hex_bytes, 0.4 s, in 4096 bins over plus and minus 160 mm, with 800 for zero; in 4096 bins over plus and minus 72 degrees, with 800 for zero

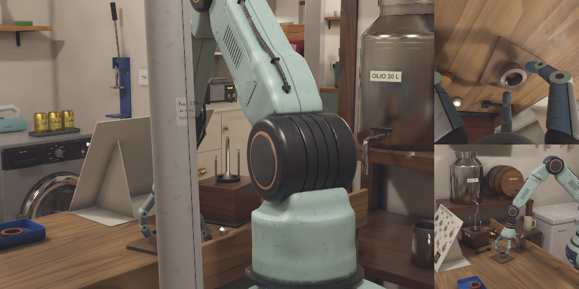R -116 414 1300, -17 98 12, -83 -21 52, 118, tips 0 -112 126, 39 23 147, -39 23 147. Base. Camera 457, 0 17 99, 100 1 0

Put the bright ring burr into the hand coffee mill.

8017F18578028037FD2AE800800800800800800800800800800800800
